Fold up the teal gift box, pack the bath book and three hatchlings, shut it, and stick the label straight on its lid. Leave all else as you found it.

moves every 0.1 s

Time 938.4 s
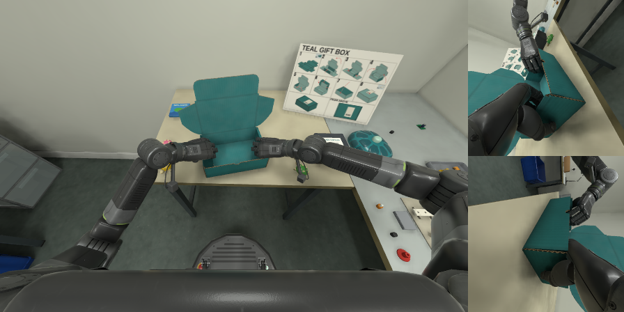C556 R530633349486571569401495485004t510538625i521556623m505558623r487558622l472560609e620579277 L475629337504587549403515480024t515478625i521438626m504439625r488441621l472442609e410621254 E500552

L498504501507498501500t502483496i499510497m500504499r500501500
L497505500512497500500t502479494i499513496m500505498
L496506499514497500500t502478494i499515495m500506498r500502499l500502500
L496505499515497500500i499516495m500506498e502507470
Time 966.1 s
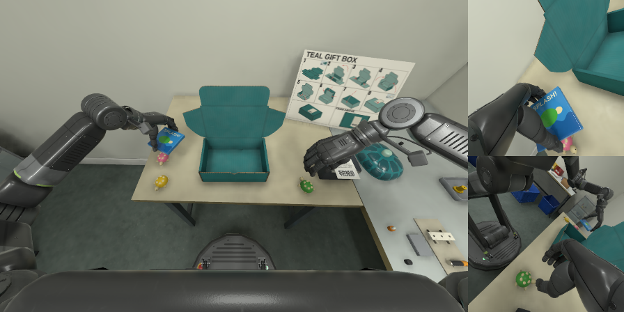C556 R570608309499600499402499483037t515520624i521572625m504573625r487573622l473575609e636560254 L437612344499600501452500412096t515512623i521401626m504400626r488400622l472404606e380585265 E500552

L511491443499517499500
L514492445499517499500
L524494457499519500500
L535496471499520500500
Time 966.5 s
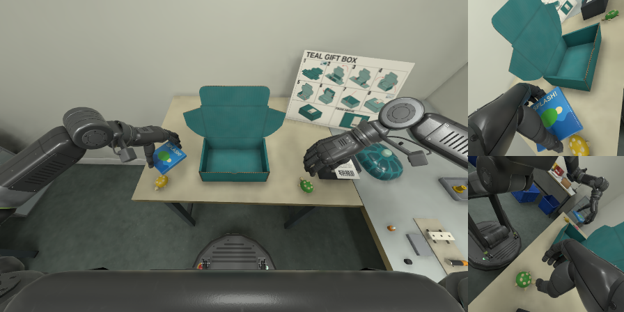C556 R570608309499600499402499483037t515520624i521572625m504573625r487573622l473575609e636560254 L445610325499600501431500427096t515512623i521401626m504401626r488401622l472404606e373578255 E500552

L547498490499520499500
L555499503499520499500
L559501510499520500500
L559501511500520500500
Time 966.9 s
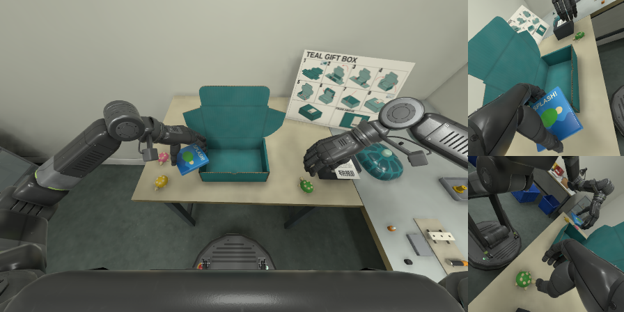C556 R570608309499600499402499483037t515520624i521572625m504573625r487573622l473575609e636560254 L467610325499600500414499450096t515512623i521401626m504401626r488400622l472404606e384588270 E500552

L557501510500519499500
L557501510500519499500
L557500510500519500500
L557500510500519500500
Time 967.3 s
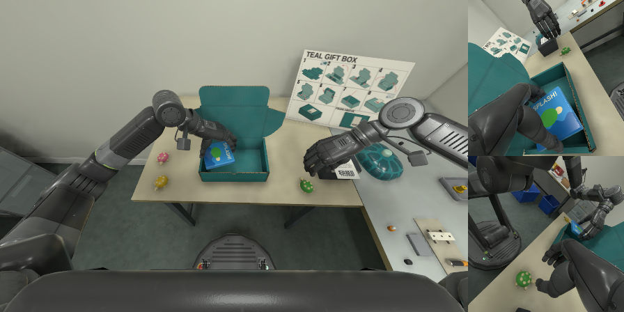C556 R570608309499600499402499483037t515520624i521572625m504573625r487573622l473575609e636560254 L491611330499600499403499475096t515512623i521401626m504401626r488400622l472404606e404592288 E500552

L557500510501519499500
L553501509501518499500
L534500505501512499500
hold
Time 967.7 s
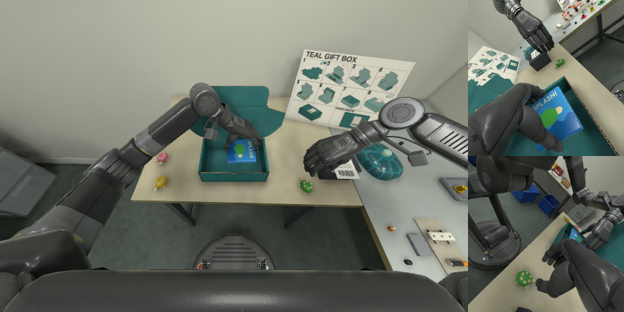C556 R569609309499600499402499483037t515520624i521572625m504573625r487573622l473575609e635560253 L509611333499600500400499496096t515512623i521401626m504400626r488400622l472404606e422591298 E500552

L498499499
hold
hold
L500515500
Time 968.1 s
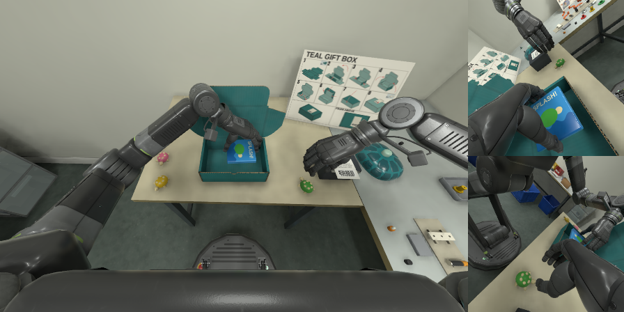C556 R569608309499600499402499483037t515520624i521572625m504573625r487573622l473575609e636560254 L509612333500600500400500496096t515512623i521401626m504400626r488400622l472404606e422591298 E500552

L500530499t501479504m499506500r500503500
L499539499
L498536499
L498531499
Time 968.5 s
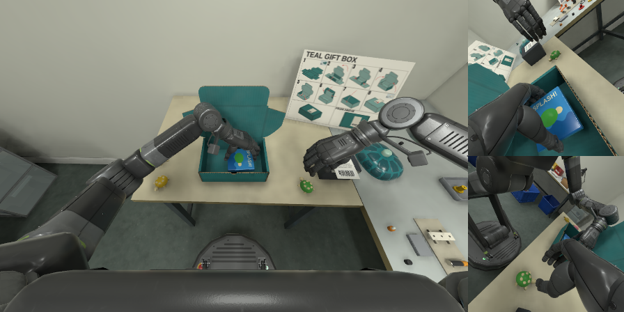C556 R569608309499600499402499483037t515520624i521572625m504573625r487573622l473575609e636560254 L509627333500600500400500496096t515512623i521401626m503401626r487401621l472404606e422597294 E500552

L499524499t499479504r500504501
L499519499
L500514499
L499508499
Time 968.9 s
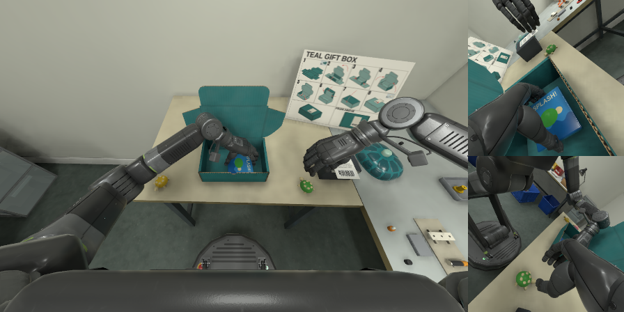C556 R569608309499600499402499483037t515520624i521572625m504573625r487573622l473575609e636560254 L509635333500600500400500496096t515512623i521401626m503401626r487401622l472404606e422601291 E500552

hold
hold
hold
Lt499490502i500506501m500503500r500502500
L499499500t501500500i500501500m500501500r500501500
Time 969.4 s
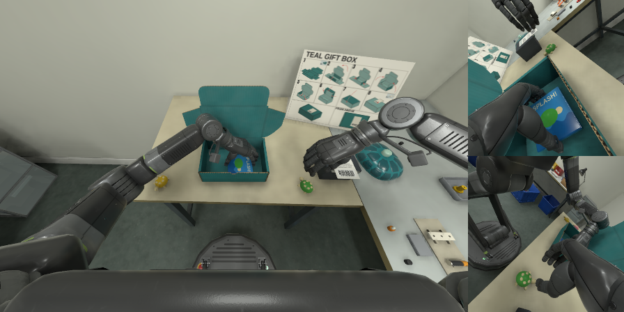C556 R569608309499600499402499483037t515520624i521572625m504573625r487573622l473575609e636560254 L508635333500600500400500496096t515513623i521401626m503401626r487401622l472404606e422601291 E500552

Lt500501500i500499500m500499500r500499500l500499500
Lt500501499m500498500r500498500l500498499
L500498499t500502499i500498500m500497500r500497500l500497499
Lt500501499i500497500m500497500r500496500l500496498
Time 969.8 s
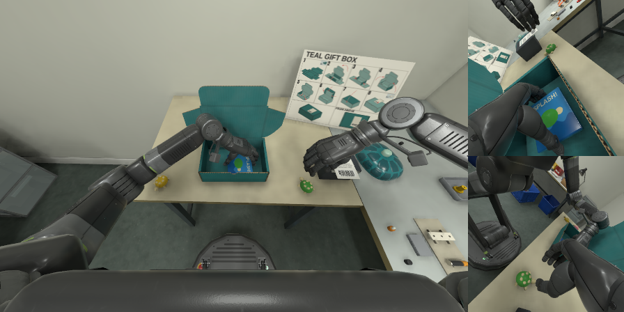C556 R569608309499600499402499483037t515520624i521572625m504573625r487573622l473575609e636560254 L508635333500600500400500496096t516516621i521398625m503398626r487398622l472402606e422601291 E500552

Lt500507496i500490496m500489497r500488497l500493496
Lt500505497i500491496l500490494
Lt500502498i500490495m501493497l500491494
Lt501498501
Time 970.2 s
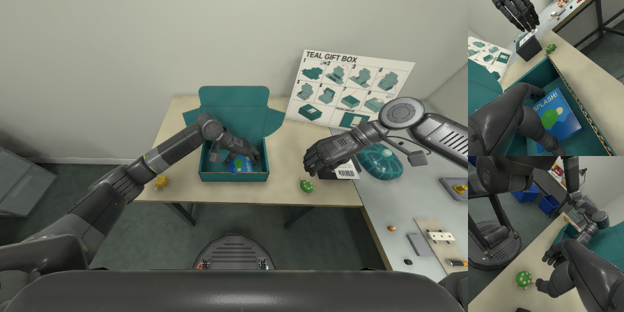C556 R569608309499600499402499483037t515520624i521572625m504573625r487573622l473575609e636560254 L509635333500600500400500496096t516521618i521391623m504388622r487387619l472391599e422601291 E500552

hold
Lt500499500
Lt499500500
Lt499500500
L499498499
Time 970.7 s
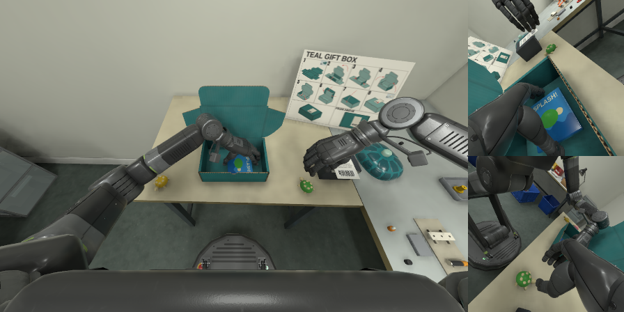C556 R569608309499600499402499483037t515520624i521572625m504573625r487573622l473575609e636560254 L509635333500600500400500496096t516518620i521390622m504388622r487387619l472390598e422601291 E500552

L499496499
L499489500
L499479500
L499469500e499485511
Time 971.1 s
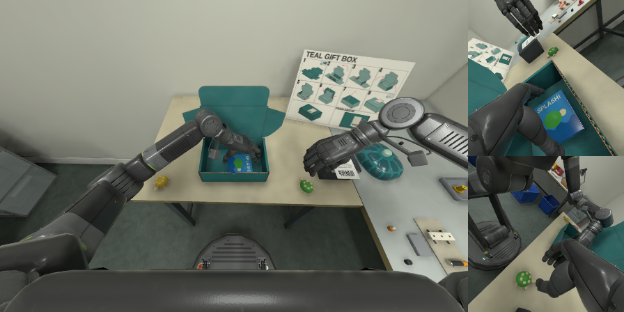C556 R569608309499600499402499483037t515520624i521572625m504573625r487573622l473575609e636560254 L508629333500600500400500496096t516518620i521390622m504388622r487387619l472390598e422600292 E500552

L499463499
L499458499
L499456499
L499464499
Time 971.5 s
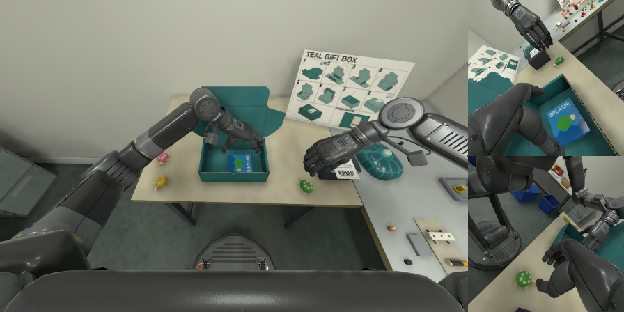C556 R569609309499600499402499483037t515520624i521572625m504573625r487573622l473575609e636560254 L508613333500600500400500496096t516518620i521390622m504388622r487387619l472390598e421592297 E500552

L500481499
hold
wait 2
Li500496498
Lt500499500i501498499m500501500r500509501l500501501
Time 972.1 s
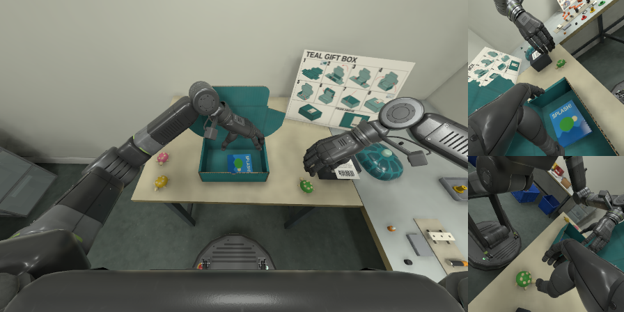C556 R569609309499600499402499483037t515520624i521572625m504573625r487573622l473575609e636560254 L509610333500600500400500496096t516518620i521390622m504388622r487387619l472390598e422590299 E500552

Lt500497502i502502501m501503502r500539499l500517507
Lt500494503i502504502m502505503r502566474l504555502
Lm502505503r503556454l507567473
Lr502528457l505544456
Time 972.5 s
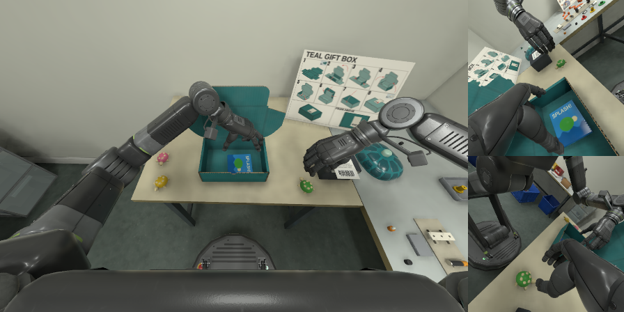C556 R569609309499600499402499483037t515520624i521572625m504573625r487573622l473575609e636560254 L509610333500600500400500496096t516513623i523393624m506392625r489454593l476448597e422590299 E500552

Li501501500r501506478l502513466
Ll501501487
Lr501500494l501500494
hold
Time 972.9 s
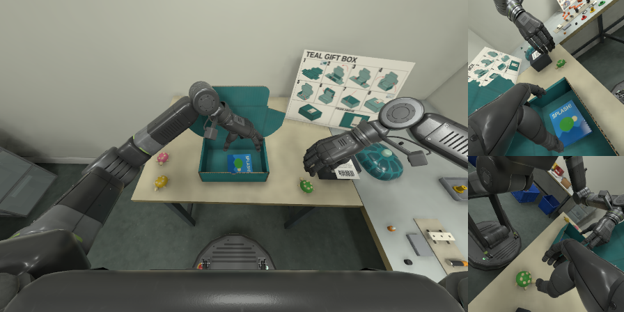C556 R569609309499600499402499483037t515520624i521572625m504573625r487573622l473575609e636560254 L509610333500600500400500496096t516512623i524394624m506394626r490460570l479461562e422590299 E500552

Lr500499497l500500498
L498499499t499496501i500503501m500501500r500500499
L483499495500502500500t499488502i500511502m500507500
L462498489500505500500t500484501i500516501m500512500
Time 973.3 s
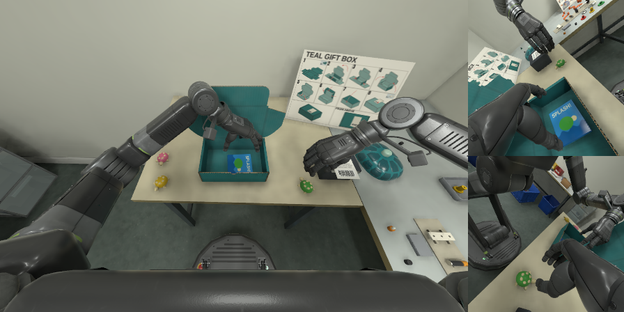C556 R569609309499600499402499483037t515520624i521572625m504573625r487573622l473575609e635560254 L506610332500600500400500497094t515507624i524399625m506396626r490460567l479461560e420590298 E500552

L447497486500506500500t500487500i500513500m500511500
L443497484500507500500t500497500i500503500m500511500
L443498484500507500500t500498500i500502500m500505500
L445499485499507500500t500499500i500501500m500504500
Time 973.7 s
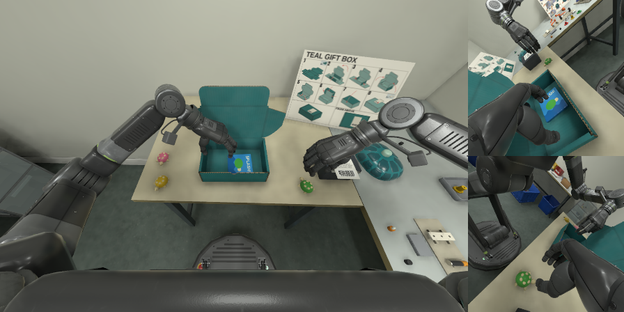C556 R569608309499600499402499483037t515520624i521572625m504573625r487573622l473575609e636560254 L485609326500600501400500506071t515496625i524410626m506410626r490460567l479461560e403590289 E500552

L445499485499507500500i500502500
L445499485499507500500
L445502485500507501500
L445506485500507501500
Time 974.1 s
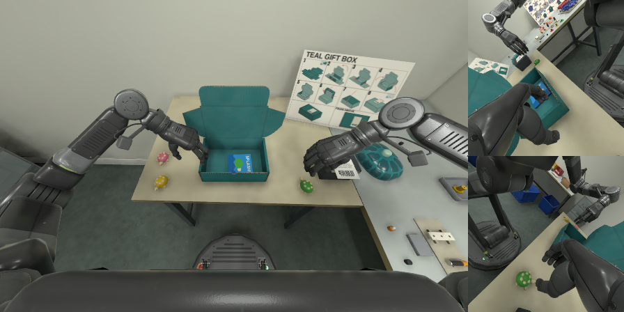C556 R570609309499600499402499483037t515520624i521572625m504573625r487573622l473575609e636560254 L462610320500600500401500516068t515495624i524412625m506412626r490460567l479461560e388587276 E500552

L446511485499506500500
L448516486499506500500
L449521487499506501500
L451522487500506501500
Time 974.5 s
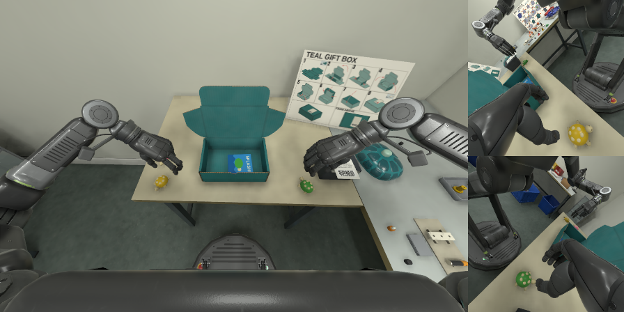C556 R570608309499600499402499483037t515520624i521572625m504573625r487573622l473575609e636560254 L441616315500600500403500524068t515495624i524412626m506412626r490460567l479461560e377582262 E500552

L464517490500505500500
L484507495
hold
hold
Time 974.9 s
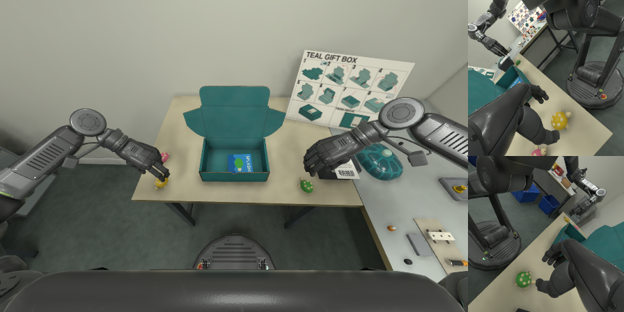C556 R570608309499600499402499483037t515520624i521572625m504573625r487573622l473575609e636560254 L432620312501600500404501529068t515495624i524412626m506412626r490460566l479461560e374580256 E500552

hold
hold
hold
L501500500
L501500501
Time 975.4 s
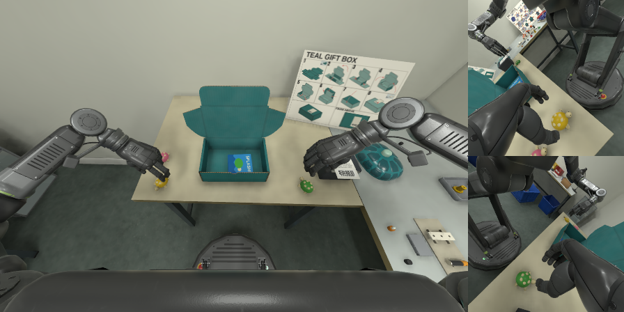C556 R570608309499600499402499483037t515520624i521572625m504573625r487573622l473575609e636560254 L432621312500600500404500529068t515495624i524412626m506412626r490460566l479461560e374580256 E500552

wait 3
Ri500501500
Rt500495502i500507502m500503501r500498499
Rt500485502i501518502m501512502r501483491l501492498
Rt500475500i502523500m502523501r502470473l505472486
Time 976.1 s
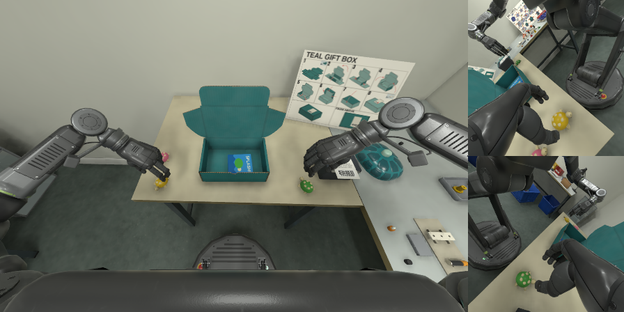C556 R570608309499600499402499483051t514514626i522581627m504578626r488567619l473572609e636560254 L432621313500600500404500529068t515495624i524412626m506412626r490460566l479461560e374580256 E500552

Rt501474497i502521498m502527499r502472455l506465467
Ri501513498m502520498r502487457l503477456
Ri501508498r501497478l501493470
hold
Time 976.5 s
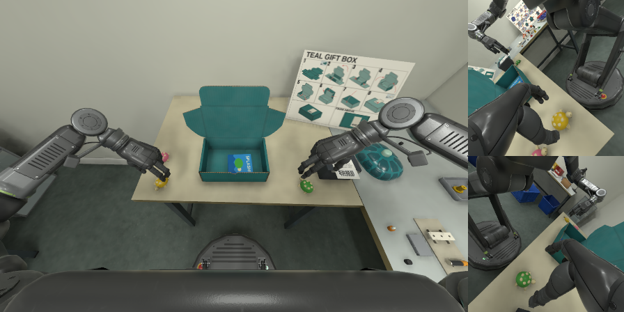C556 R570608309499600499402499483096t515489623i524604625m506605625r490540569l478538565e636560254 L432621313500600500404500529068t515495624i524412626m506412626r490460566l479461560e374580256 E500552

Rm500501500r500500498
Rr500501497l500501497
Ri500502499r500500498l501500498
Rr500500499l500500498
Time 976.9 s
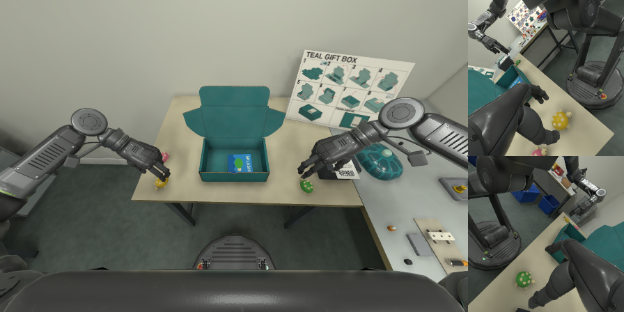C556 R570608309499600499402499483096t516488623i524603625m507606625r490540567l479539561e636560254 L432621313500600500404500529068t515495624i524412626m506412626r490460566l479461560e374580256 E500552

R500505499500497500500t499510501i500495500m500494500l500500499
R500517499500492500500t499516501i500491500m500489500
R500526499501488500500t500515501i500492499m500488500
R500529499501487499500t500505500i500495498m500488500
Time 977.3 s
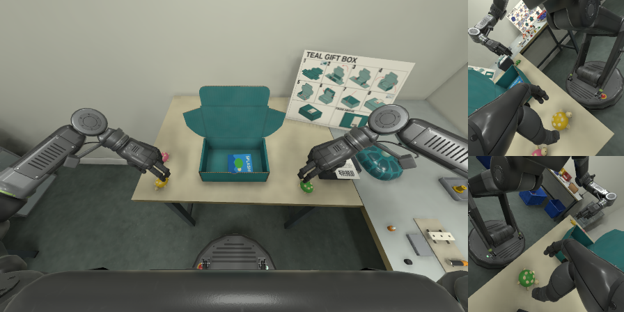C556 R570616309499600500404499471074t515504624i523592626m506594625r490540567l479539560e635562256 L432621313500600500404500529068t515495624i524412626m506412626r490460566l479461560e374580256 E500552

R500522499501490499500t500503500m500495500
R500512499500494500500i500497500m500496500
Rt500507500m500499500r500500499l500500499
R499499499500500500500t500501500m500498500
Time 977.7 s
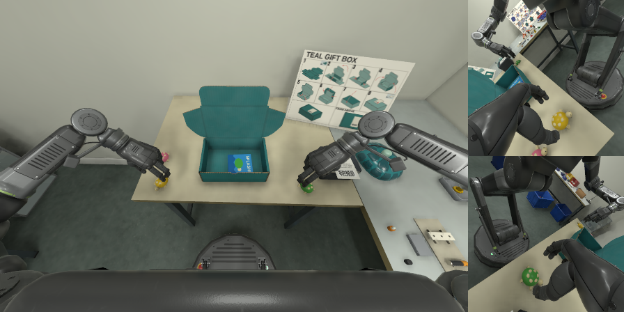C556 R570621308500600500407500464066t515508624i523589625m506589625r490540566l478539559e634565258 L432621313500600500404500529068t515495624i524412626m506412626r490460566l479461560e374580256 E500552

hold
R500499500
Rl501500500
hold
R500499500
R500498501
hold
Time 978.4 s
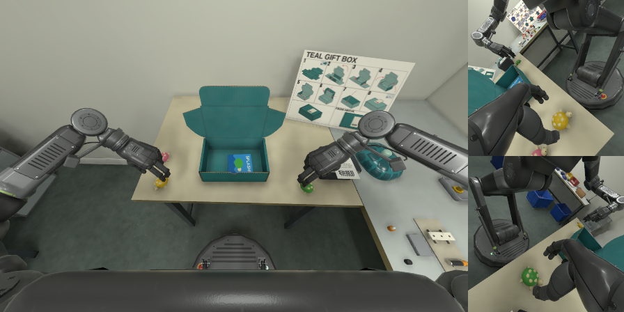C556 R570620309500600500407500464067t515506624i523589625m506588625r490540566l479539559e634565258 L432621313500600500404500529068t515495624i524412626m506412626r490460566l479461560e374580256 E500552

hold
hold
R500512500500493500500
R500525500500487500500
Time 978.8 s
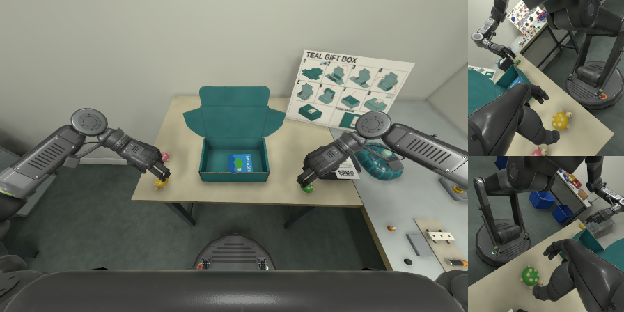C556 R570624309500600500409500458067t515506624i523589625m506588625r490540566l479539559e633566259 L432621313500600500404500529068t515495624i524412626m506412626r490460566l479461560e374580257 E500552

R500530500500489500500
R500527500
R500522500
R500517499
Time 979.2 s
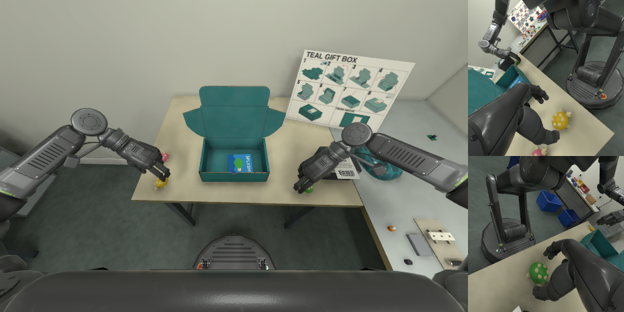C556 R570634309500600500412500452067t515506624i523589625m506588625r490540566l479539559e631570262 L432621312500600500404500529068t515495624i524412626m506412626r490460566l479461560e374580256 E500552

R500509499
R500503500
hold
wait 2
Rt500506500i500495500m500494500
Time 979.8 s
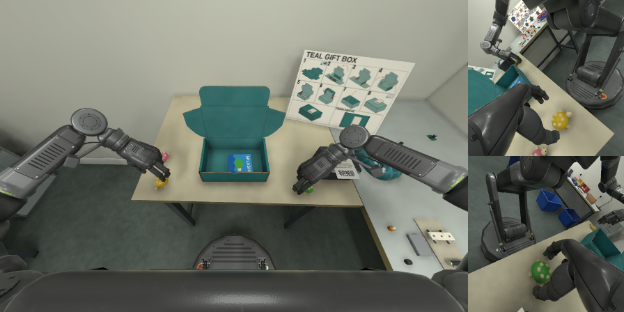C556 R570636309500600500412500452067t515506624i523588625m506588625r490540566l479539559e631571262 L432621313500600500404500529068t515495624i524412626m506412626r490460566l479461560e374580256 E500552

Rt500511500i500489500m500489500
Rt500512500i500488500m500488500
Rt500511500i500488500m500488500
Rt500510500i500488500m500488500
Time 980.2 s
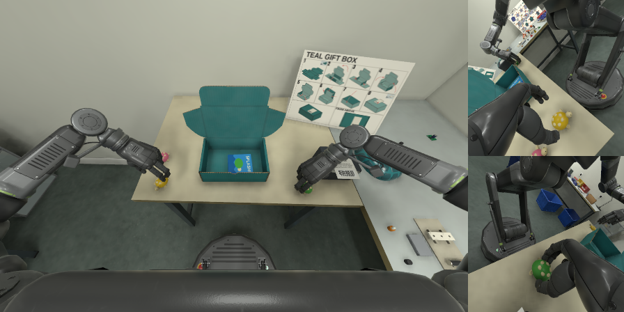C556 R570636309500600500412500452040t515519625i523574626m506573626r490540566l479539559e631571262 L432621313500600500404500529068t515495624i524412626m506412626r490460566l479461560e374580256 E500552

Rt500509500i500498500m500495500
Rt500502499i500499499m500499499
Rt501508498i500497499m500497498r500501498l500500498
Rt501513497i499493498m499494497r500500497
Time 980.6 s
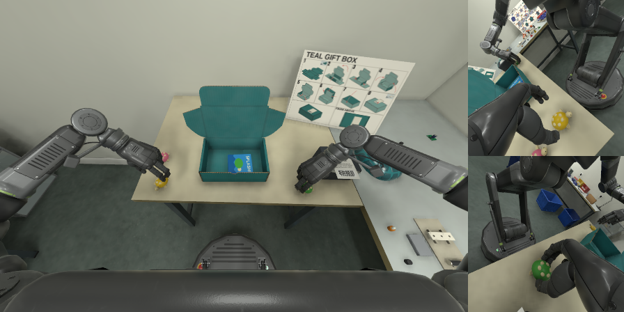C556 R570636309500600500412500452038t515519624i524573625m507572625r490540564l479539558e631571262 L432621313500600500404500529068t515495624i524412626m506412626r490460566l479461560e374580256 E500552

Ri499493499r500500497l501500497
Rt501515497i499492499m500492498r500500497
Rr500500497l501501498
Rr500500497l500500498
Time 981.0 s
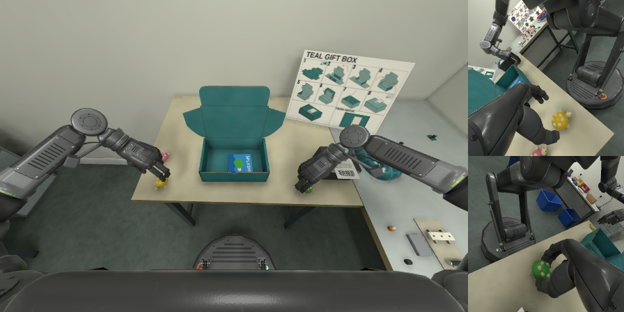C556 R570636309500600500412500452037t515520624i523573625m507572625r491540561l479540555e631571262 L432621313500600500404500529068t515495624i524412626m506412626r490460566l479461560e374580256 E500552

Rr500500497l500500498
hold
R500497500r500501498l500501498
R500486500
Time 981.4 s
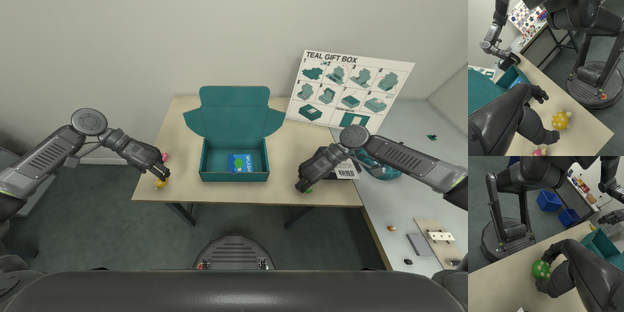C556 R570635309500600500412500452037t515520624i523573626m507572625r491540558l479540553e631571262 L432621313500600500404500529068t515495624i524412626m506412626r490460566l479461560e374580256 E500552

R499473500
R495464501500502500500r499501499l500501499
R489464503500504500500e501488504
R474471509500509500500
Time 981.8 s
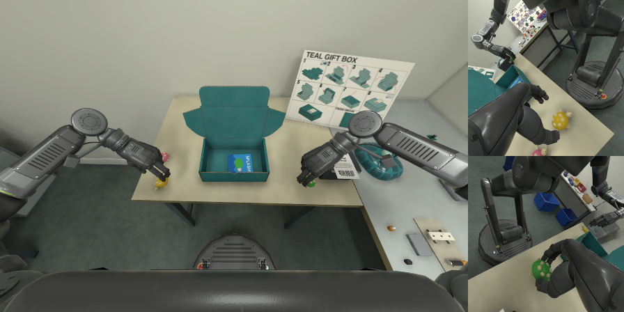C556 R567622310500600500410500456037t515520624i523573626m507572625r490541557l478541552e632568263 L432621313500600500404500529068t515495624i524412626m506412626r490460566l479461560e374580256 E500552

R460479515500515500500r500501499l500501499
R451484519500518500500
R449485520500519500500
R449487519500519500500
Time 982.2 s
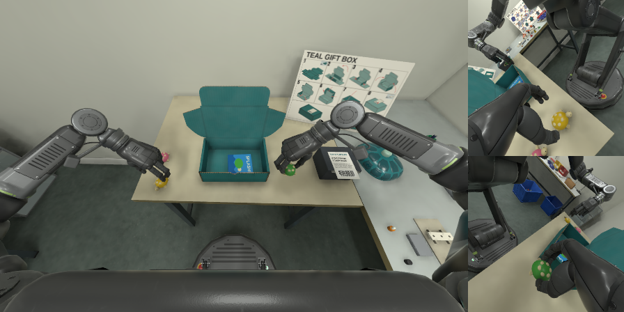C556 R547615318501600500402501480037t515520624i523573626m507572625r490542556l478542551e626569272 L432621312500600500404500529068t515495624i524412626m506412626r490460566l479461560e374580256 E500552

R450488519500519501500e480502530
R449487519501519501500e477499531
R449487519501519500500
R449487518501519500500
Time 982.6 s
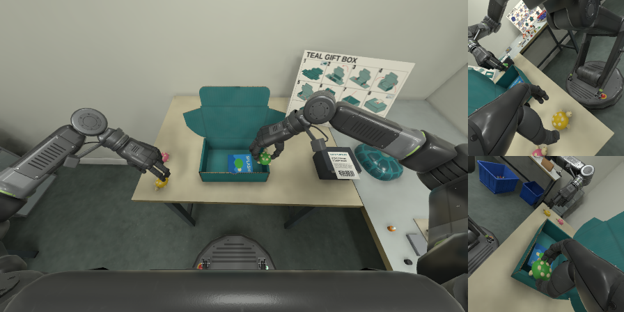C556 R526610326501600500400501506037t515520624i523573626m507572625r490542556l478542551e617570285 L432621313500600500404500529068t515495624i524412626m506412626r490460566l479461560e374580256 E500552

R452488517500518501500
R470491511501511501500
R490496504
R500499500501501500500
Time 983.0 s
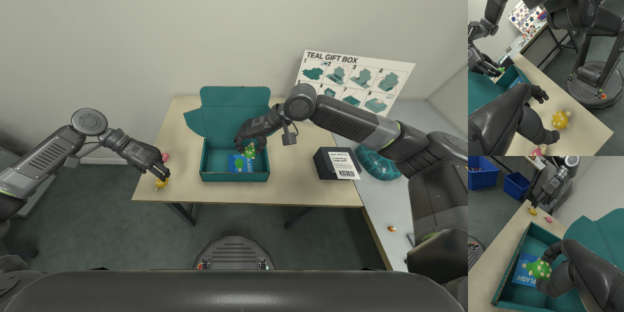C556 R515608330500600500402500520037t515520624i523573626m507572625r490542556l478542551e609569293 L432621312500600500404500529068t515495624i524412626m506412626r490460566l479461560e374580256 E500552

hold
hold
R501515499
R501530499
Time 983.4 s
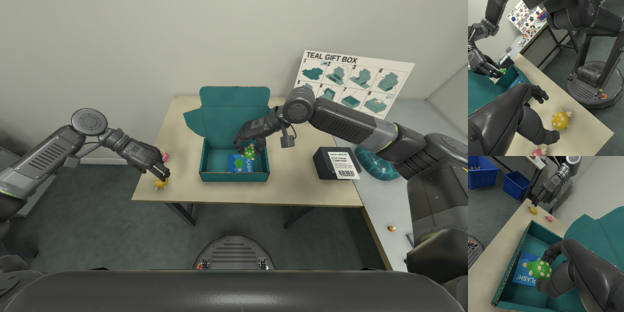C556 R515612330500600500402500520037t515520624i523573626m507572625r490542556l478542551e608570293 L432621313500600500404500529068t515495624i524412626m506412626r490460566l479461560e374580256 E500552

R502539499
R501537499e500514495
R501531499
R501525499
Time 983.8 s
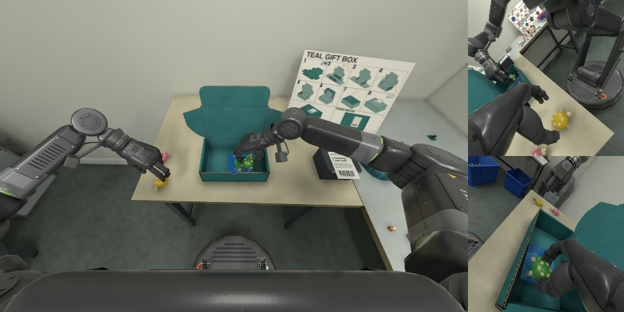C556 R515626330500600500402500520037t515520624i523573626m507572625r490542556l478542551e608577291 L432621312500600500404500529068t515495624i524412626m506412626r490460566l479461560e374580256 E500552

R501519500
R501515499
R500508499
hold
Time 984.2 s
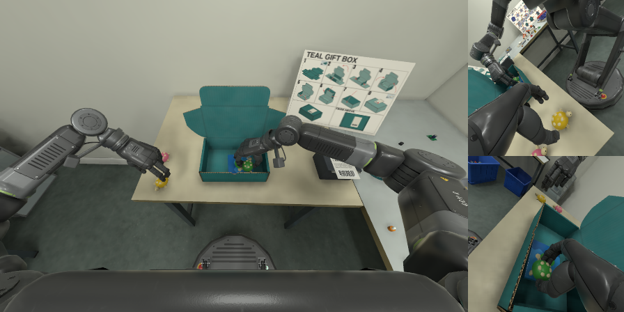C556 R515632330500600500402500520037t515520624i523573626m507572625r490542556l478542551e607580290 L432621312500600500404500529068t515495624i524412626m506412626r490460566l479461560e374580256 E500552

hold
hold
Rt500507499i500496499m500496499
Rt500499500i500499500m500499500
Ri500501500m500501500
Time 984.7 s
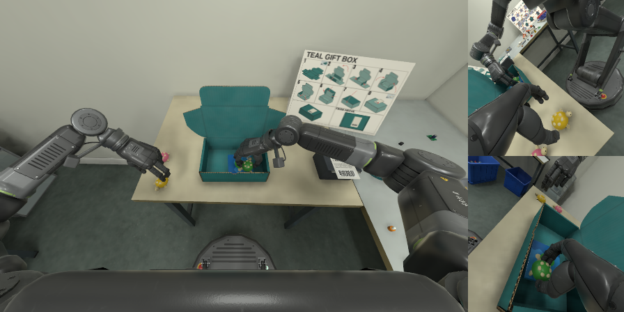C556 R515632330500600500402500520039t515518624i524573626m507572626r490542556l478542551e607580290 L432621312500600500404500529068t515495624i524412626m506412626r490460566l479461560e374580256 E500552

Rt500499500i500502500m500502500
Rt500499500i500503500m500503500
Rt500498500i500503500m500503500
Rt500494500i500506500m500507500r500500503l500498503
R501498499t500496500r500499504l500499503
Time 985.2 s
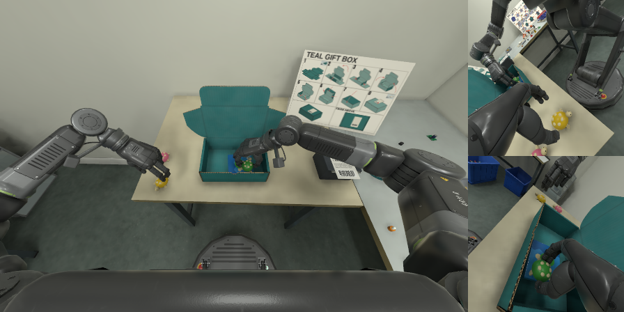C556 R515632330500600500402500520047t515515624i524578626m507577626r490542557l478541552e607580290 L432621312500600500404500529068t515495624i524412626m506412626r490460566l479461560e374580256 E500552

Rt500497500r500498507l501498506
Rl500499503
R501497500r500500504l500500503
R501493500r500500502l500500502
